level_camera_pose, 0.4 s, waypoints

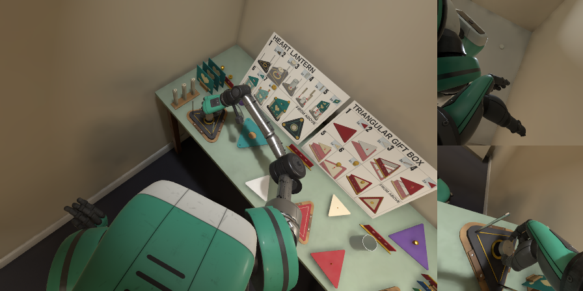R 48 882 516, -3 98 20, -98 1 -18, 20, tips 15 23 124, 15 71 125, 6 45 63, -10 43 56, -22 42 51. L -348 705 88, -72 -54 44, -62 78 -5, 96, tips 15 12 123, 21 -106 124, 4 -106 125, -13 -107 122, -28 -104 102. Base. Camera 945, 9 92 39, 99 -10 0
R512720379497598520402501482020t500500500i500500500m500500500r500500500l500500500 L413676272428446544438578495096t500500500i500500500m500500500r500500500l500500500 B500500500

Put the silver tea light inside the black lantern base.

R512723379497598520402501482005t501508498i501492498l501499500
